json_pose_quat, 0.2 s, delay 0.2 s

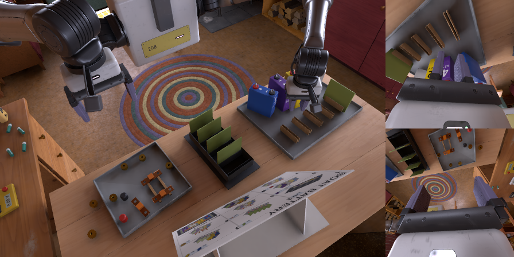R 525 -303 425, 0 0 -100, 0 -100 0, 94. L 583 235 139, 0 -1 -100, -58 -81 0, 24. Base. Camera 954 -295 799, -57 23 -79, 48 87 -10
{"right": {"position": [0.525, -0.303, 0.425], "rotation": [0.000, -1.000, 0.000, 0.001], "gripper": 0.094}, "left": {"position": [0.583, 0.235, 0.139], "rotation": [0.002, 0.952, -0.307, 0.002], "gripper": 0.024}, "base": [0.000, 0.000, 0.000]}

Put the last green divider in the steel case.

{"right": {"position": [0.526, -0.303, 0.425]}, "left": {"position": [0.584, 0.331, 0.139], "rotation": [-0.001, 0.988, -0.155, 0.000]}}
